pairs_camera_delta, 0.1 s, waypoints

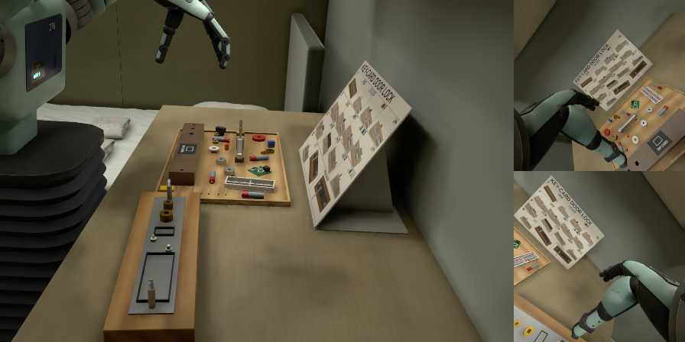R -103 -178 762, -5 91 42, 100 5 2, 81, tips 13 -10 103, 18 89 104, 3 90 105. L -159 -329 1112, -5 91 42, -100 -5 -2, 81, tips 13 10 103, 18 -89 104, 3 -90 105. Base. Camera 1327, 5 -91 -41

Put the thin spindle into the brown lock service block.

R: position x=+0 y=-3 z=+4 rotation rx=-0.4 ry=+0.0 rz=-0.1 | L: position x=+0 y=-1 z=+2 rotation rx=-0.4 ry=+0.0 rz=-0.1 | base forward=-2 left=+14 turn_left=+0.5
